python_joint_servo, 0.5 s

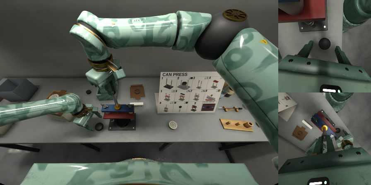R joints 106 -7 -92 84 -111 107 -3, 374 112 1123, -1 -1 -100, -86 51 1, 13. L joints 62 65 -93 114 95 -67 -38, 337 259 865, -7 -26 -96, -96 27 -1, 74. Torso joints 397. Base. Head 0 52. Camera 122 0 1427, 62 0 -78, 0 -100 0
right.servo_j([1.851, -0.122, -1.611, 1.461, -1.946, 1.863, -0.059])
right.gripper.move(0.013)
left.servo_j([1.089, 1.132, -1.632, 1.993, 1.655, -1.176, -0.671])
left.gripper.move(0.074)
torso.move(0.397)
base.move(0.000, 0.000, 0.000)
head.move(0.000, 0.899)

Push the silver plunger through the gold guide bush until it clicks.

right.servo_j([1.815, -0.124, -1.633, 1.461, -1.960, 1.833, -0.046])
right.gripper.move(0.000)
left.servo_j([1.089, 1.129, -1.631, 1.988, 1.660, -1.177, -0.676])
